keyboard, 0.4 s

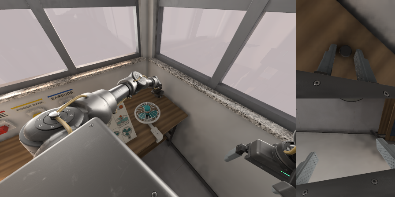R 312 372 56, 0 100 0, -77 0 64, 110. L 109 686 731, 20 88 43, 90 0 -43, 34. Base. Head 40 45. Camera 708, 0 70 71, 100 0 0

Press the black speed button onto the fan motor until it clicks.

L> x34
